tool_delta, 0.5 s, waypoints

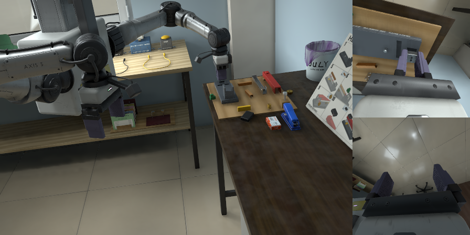R -215 395 782, 0 100 0, -33 0 -95, 94. L 129 613 1546, 0 100 0, -6 0 100, 21. Base. Camera 669, -6 46 89, 99 12 0

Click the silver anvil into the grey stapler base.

R500500500 L498500504508507501479 B500500500
